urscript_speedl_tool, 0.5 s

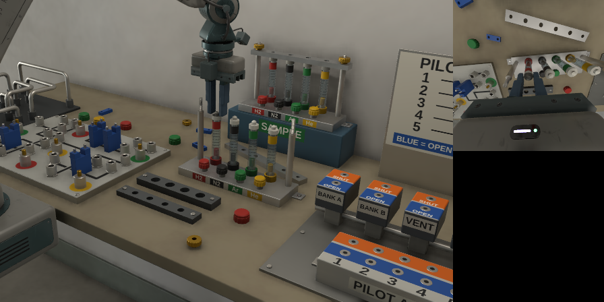R -11 365 1063, 1 100 1, 84 0 -55, 20. Base. Camera 1369, 1 40 92, 100 -3 0

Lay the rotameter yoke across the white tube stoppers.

speedl(in_tool([0.072, 0.052, -0.046, 0.00, -0.01, -0.87]), a=5)
rq_move(208)
set_base([0.000, 0.000, 0.000])
